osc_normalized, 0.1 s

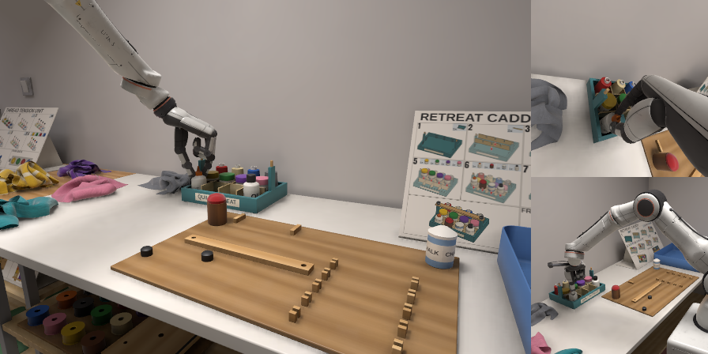R 790 -13 90, 2 -2 -100, 74 -67 2, 6, tips 22 47 176, 23 85 178, 10 64 90, -14 61 80, -32 59 72. Base. Camera -17 -573 298, 89 38 -23, 39 -92 -1

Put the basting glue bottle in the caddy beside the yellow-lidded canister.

[0.002, -0.001, 0.003, 0.000, 0.000, 0.000, 0.91, 0.000, -0.020, 0.003, 0.000, 0.016, 0.004, 0.000, 0.000, 0.000, 0.000, 0.000, 0.000, 0.000, 0.000, 0.000, 0.000, 0.000, 0.000]
